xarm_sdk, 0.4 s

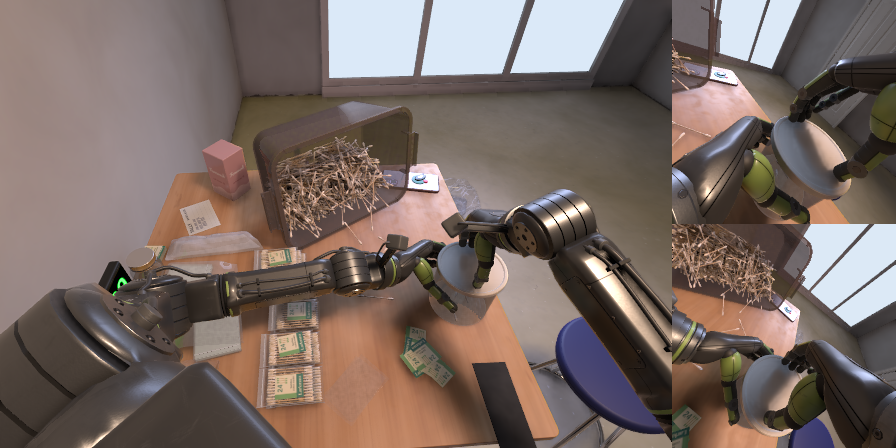R 534 130 124, 1 1 -100, 79 61 1, 73, tips 15 1 124, 21 90 125, 4 88 124, -13 91 121, -28 92 108. L 536 142 60, 34 -83 -43, -92 -38 0, 96, tips 15 21 118, 20 -103 125, 4 -99 125, -12 -98 121, -28 -98 106. Camera 81 54 603, 54 46 -70, 65 -76 0
right.set_servo_cartesian([534.3, 130.2, 124.3, 179.3, 0.0, 127.6])
right.set_gripper_position(644)
right.move_thumb(14.6, 1.2, 123.8)
right.move_index(20.9, 89.8, 125.0)
right.move_middle(3.9, 88.2, 124.4)
right.move_ring(-12.6, 91.1, 121.3)
right.move_little(-28.1, 91.7, 108.4)
left.set_servo_cartesian([535.6, 142.3, 60.4, -179.7, -64.4, -67.9])
left.set_gripper_position(850)
left.move_thumb(14.6, 20.6, 117.8)
left.move_index(20.5, -103.2, 125.0)
left.move_middle(4.2, -99.4, 125.4)
left.move_ring(-12.3, -98.2, 121.3)
left.move_little(-27.8, -97.8, 105.7)

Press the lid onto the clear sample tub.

right.set_servo_cartesian([534.7, 130.7, 124.0, 179.3, 0.1, 127.7])
right.set_gripper_position(616)
right.move_thumb(15.4, 6.9, 125.0)
right.move_index(20.9, 89.8, 126.0)
right.move_middle(3.9, 92.2, 126.4)
right.move_ring(-12.6, 90.9, 121.3)
right.move_little(-28.0, 91.8, 108.6)
left.set_servo_cartesian([535.6, 142.2, 60.2, -179.7, -64.4, -67.9])
left.set_gripper_position(818)
left.move_thumb(15.6, 9.6, 121.8)
left.move_index(20.5, -95.8, 127.1)
left.move_middle(4.2, -99.1, 125.5)
left.move_ring(-12.3, -98.0, 121.3)
left.move_little(-27.8, -98.0, 106.1)
